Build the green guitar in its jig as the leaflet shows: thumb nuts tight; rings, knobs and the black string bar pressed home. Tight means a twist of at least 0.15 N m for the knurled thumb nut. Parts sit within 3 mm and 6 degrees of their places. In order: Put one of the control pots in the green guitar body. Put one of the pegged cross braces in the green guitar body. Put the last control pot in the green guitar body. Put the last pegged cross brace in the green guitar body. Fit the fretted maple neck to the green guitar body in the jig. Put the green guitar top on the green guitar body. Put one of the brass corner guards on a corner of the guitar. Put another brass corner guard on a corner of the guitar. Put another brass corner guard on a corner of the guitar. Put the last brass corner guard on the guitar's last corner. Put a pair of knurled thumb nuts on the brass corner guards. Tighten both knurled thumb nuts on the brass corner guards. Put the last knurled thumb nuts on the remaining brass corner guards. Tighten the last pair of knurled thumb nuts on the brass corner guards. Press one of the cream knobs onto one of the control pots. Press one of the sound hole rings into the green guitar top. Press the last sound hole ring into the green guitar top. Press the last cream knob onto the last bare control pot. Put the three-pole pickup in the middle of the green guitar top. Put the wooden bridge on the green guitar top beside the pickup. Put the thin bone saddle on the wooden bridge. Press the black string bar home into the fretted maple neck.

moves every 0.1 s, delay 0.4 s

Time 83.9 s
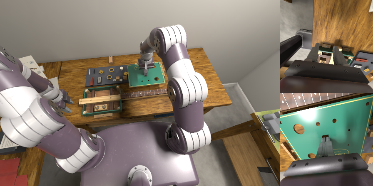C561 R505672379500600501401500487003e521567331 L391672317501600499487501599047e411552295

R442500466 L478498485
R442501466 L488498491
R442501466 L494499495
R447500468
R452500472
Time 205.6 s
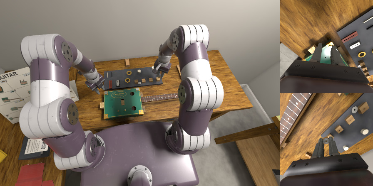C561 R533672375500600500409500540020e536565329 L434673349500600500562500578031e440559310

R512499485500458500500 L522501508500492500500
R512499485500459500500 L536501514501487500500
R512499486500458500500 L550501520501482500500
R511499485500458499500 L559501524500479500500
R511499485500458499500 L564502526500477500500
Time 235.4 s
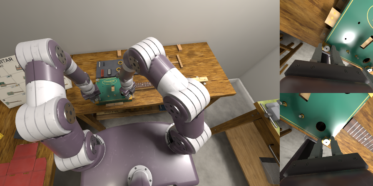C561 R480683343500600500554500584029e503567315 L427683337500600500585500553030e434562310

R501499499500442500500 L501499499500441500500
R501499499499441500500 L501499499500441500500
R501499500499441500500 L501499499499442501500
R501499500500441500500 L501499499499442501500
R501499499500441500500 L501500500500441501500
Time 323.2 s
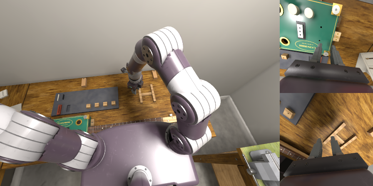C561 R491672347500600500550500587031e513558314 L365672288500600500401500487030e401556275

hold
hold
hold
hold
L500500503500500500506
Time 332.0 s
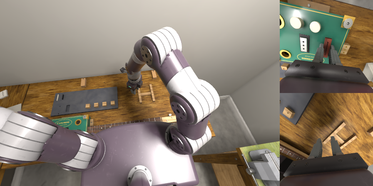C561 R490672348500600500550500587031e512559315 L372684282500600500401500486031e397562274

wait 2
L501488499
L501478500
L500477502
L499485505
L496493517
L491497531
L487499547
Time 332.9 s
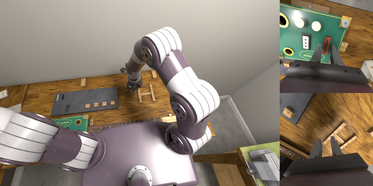C561 R490673348500600500550500587031e512559315 L372678282500600500401500486030e399559273

L484500559500501500495
L483500565
L482499566
L482499566
L483500563
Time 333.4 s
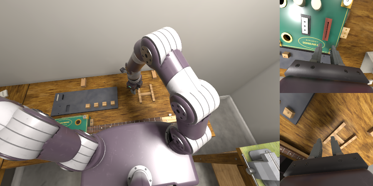C561 R490672348500600500550500587031e512559315 L367676298500600499401500486030e400559280

L485500557
L487501549
L491507536502501501500
L494514525
L497519514501500501500
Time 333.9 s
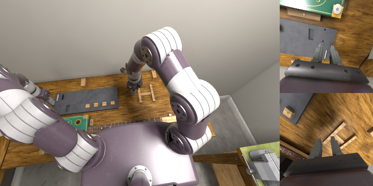C561 R490672347500600500550500587031e512559314 L358676331501600499401501487025e397570298

L499520506
L500514502
hold
hold
hold
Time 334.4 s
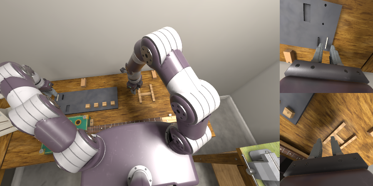C561 R490672347500600500550500587031e512558314 L354682346501600499401501487025e395583307

hold
hold
hold
hold
hold
L501508499
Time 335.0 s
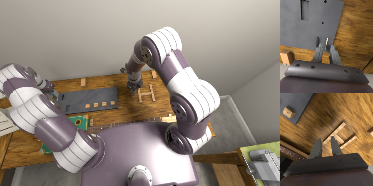C561 R490673347500600500550500587031e512558314 L354685346500600500401500487025e394586308

L501517499
L502519498
L501513499
L501507499
L501501499
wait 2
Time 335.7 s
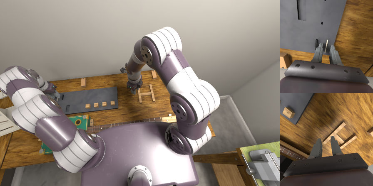C561 R490672347500600500550500587031e512558314 L354690346500600499401500487025e393590309

L501499499500500500475
hold
hold
hold
hold
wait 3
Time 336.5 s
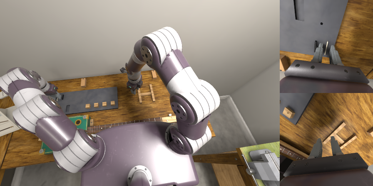C561 R490673347500600500550500587031e512559314 L354692346500600500401500487025e393592309

L501490499
L501480499
L502464495
L505455487
L509461473
L513478459
L516491446
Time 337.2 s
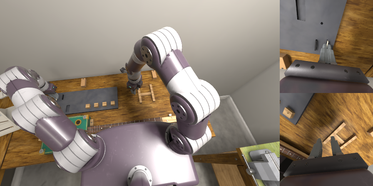C561 R490673347500600500550500587031e513559314 L354689346500600500401500487002e394589308

L518496438
L520498434500499500500
L520498434
L520499435
L519499438
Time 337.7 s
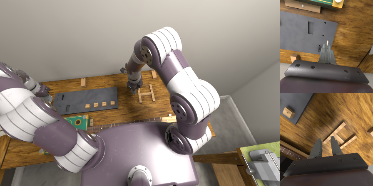C561 R490672347500600500550500587031e512559314 L358674331500600500401500487002e397570298

L516499447
L514499455
L511500466499500499500
L508502476
L505505486
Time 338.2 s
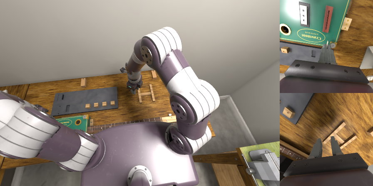C561 R490672348500600500550500587031e512559315 L367674298499600501401499486002e401559281

L503508493
L502507497
L501504499
L501501499
hold
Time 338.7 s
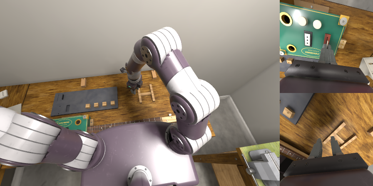C561 R490672348500600500550500587031e512559315 L371675283500600501401500486002e401556272

hold
hold
hold
hold
hold
hold
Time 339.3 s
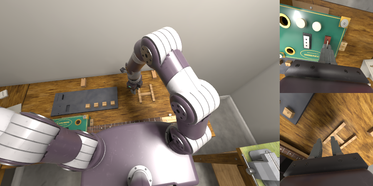C561 R490672348500600500550500587031e512559315 L372678282500600500401500486002e400558272

hold
L501500501501500500500
L501501503503500501500
L501503504505500501500
L501503504505500501500
L501503504504500501500
L501503502
L501502499501500500500
L501501497501500500500
L501500495
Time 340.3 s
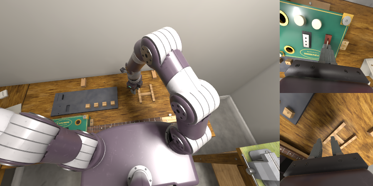C561 R490672348500600500550500587031e512559315 L371679284499600505401500486002e400559272

L500500495
L500499495
L502499496499500500500
L502500496497500500500
L502500498495500499500
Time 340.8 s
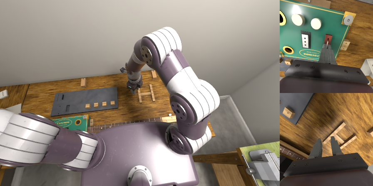C561 R490673348500600500550500587031e512559315 L371681283499600508401500486002e399560271

L502500499495500499500
L501500500496500500500
hold
L501501500499500500500
L501502500
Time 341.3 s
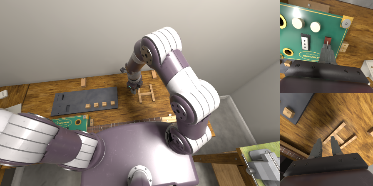C561 R490672348500600500550500587031e512559315 L371681282500600504401500486002e398560272

hold
hold
L501500499500500500515
hold
hold
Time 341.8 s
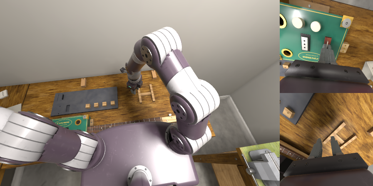C561 R490672348500600500550500587031e512559315 L371682282500600500401500486002e398561274

hold
hold
hold
hold
hold
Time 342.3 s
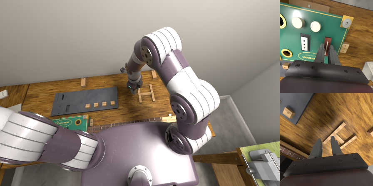C561 R490672348500600500550500587031e512559315 L371682282500600500401500486017e397561274

L501490499
L501481500
L500482504
L500489511
L497495525
L494498540
L493499552
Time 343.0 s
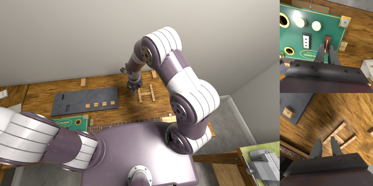C561 R490672348500600500550500587031e512559315 L372677282500600500401500486017e400558273

L493499560500501500510
L492499565
L492500567
L492500565
L492500560
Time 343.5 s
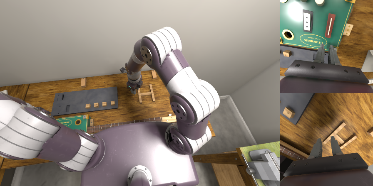C561 R490672348500600500550500587031e512559315 L369676301500600499401500486017e401559282

L493499553
L495500544
L497506533
L498513523
L499518513
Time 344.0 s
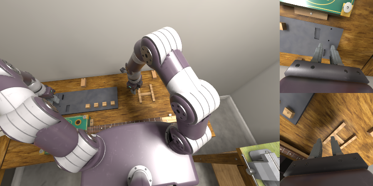C561 R490673347500600500550500587031e512559314 L365676333501600498401500487027e401568299

L500519506
L500512501
L501504499501500501500
L501499499
hold
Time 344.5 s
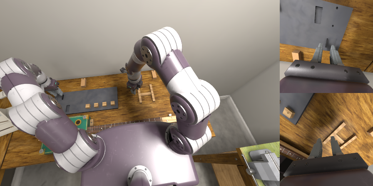C561 R490672347500600500550500587031e512558314 L363681347501600499401501487027e399579308

hold
hold
hold
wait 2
L501508499500501500500
L500517499
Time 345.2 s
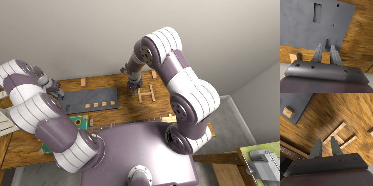C561 R490673347500600500550500587031e512559314 L363684347500600500401500487027e399581309

L500519499
L501513499
L501506499
hold
hold
hold
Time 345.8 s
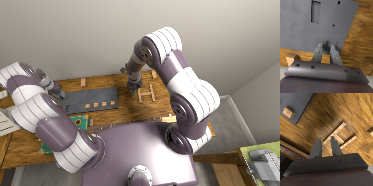C561 R490672347500600500550500587031e512558314 L363690347500600500401500488027e398586310

L501499500500500500473
hold
hold
hold
hold
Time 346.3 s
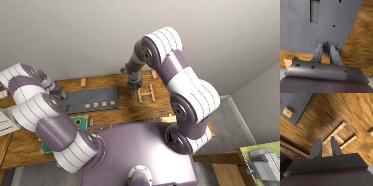C561 R490672347500600500550500587031e512558314 L363691347500600500401500488027e397587310

hold
L501491499
L501480499
L501461499
L501448499
L501454499
L502470499
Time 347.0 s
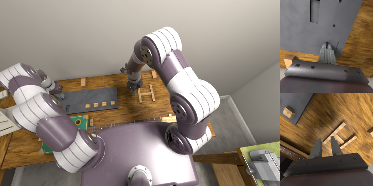C561 R490673347500600500550500587031e512558314 L363690347500600500401500488004e398586310

L501486500
hold
L501499499
hold
hold
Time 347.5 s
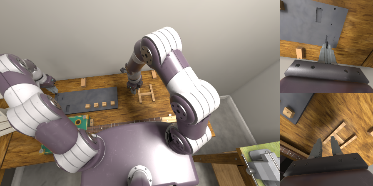C561 R490672347500600500550500587031e512559314 L363671347500600500401500488004e401573307

B493496500
B482490500
B469483500
B459478500
L503496496501500501500 B451473499
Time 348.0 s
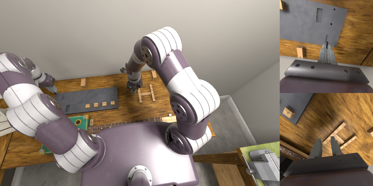C561 R490672347500600500550500587031e512558314 L363670347500600500401500488004e401573306

L501498499 B446470499
B445470500
B447472500
B453475500
B463480500
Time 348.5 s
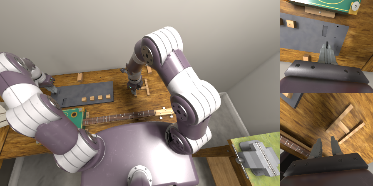C562 R491672346500600500550500587031e513558313 L363670347500600500401500488004e402572305

B474486500
B487493500
L499501502
hold
hold
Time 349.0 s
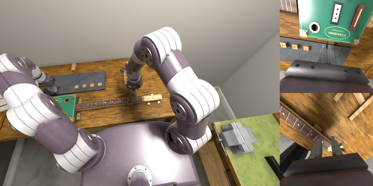C561 R490672348500600500550500587031e511559316 L362670348500600500401500488004e400573308

hold
hold
hold
hold
hold
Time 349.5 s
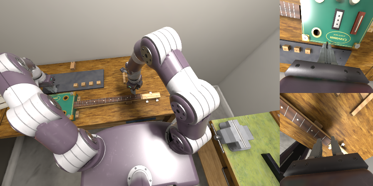C562 R490673347500600500550500587031e513559313 L363671347500600500401500488004e402573306

R504499500 L504499500
R509499500 L511498499
R521499502 L525498498
R533499505 L540498498
R547499508 L554499499
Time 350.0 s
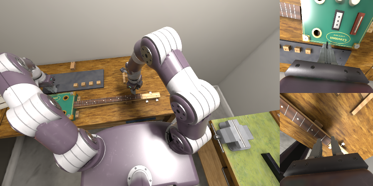C561 R490673347500600500550500587031e512559314 L363670347500600500401500488004e401573306

R557500510 L564500499
R562500511 L569500498
R563499511 L569500498
R563499510 L568500498
R564499511 L570501498
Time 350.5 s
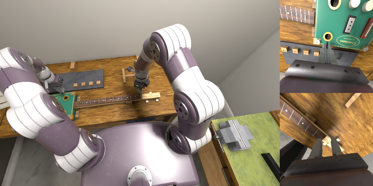C561 R503672350499600500550500587031e520557316 L378670347499600500401499488004e410566306

R561500511 L570500498
R557500510 L569500498500499499500
R550499508 L569501499
R542499507 L569501498
R531499505 L569501498
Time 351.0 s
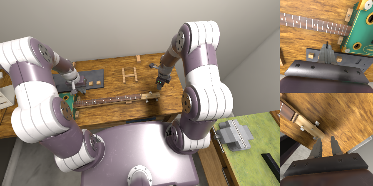C561 R535672356499600500550501587031e538556319 L412671347499600500401499488004e428559307

R521499503 L568501498
R511499502 L568501499
R505499501 L568501499
L567501499
R500499499 L564501499
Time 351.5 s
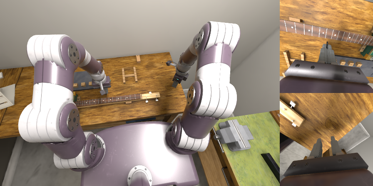C561 R558673360499600500550500587031e551558321 L448672346499600500401499487004e447557307

L556501499
L548500499
L535501499
L524503499
L514507500
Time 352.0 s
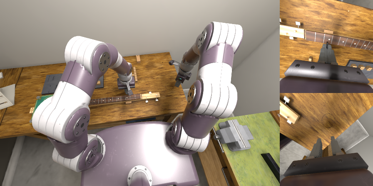C561 R561673361500600500550500587031e552559322 L482673345499600500401499487004e467560307

L506510500
L501509499
L500506499500499500500
hold
L499500499500500500500
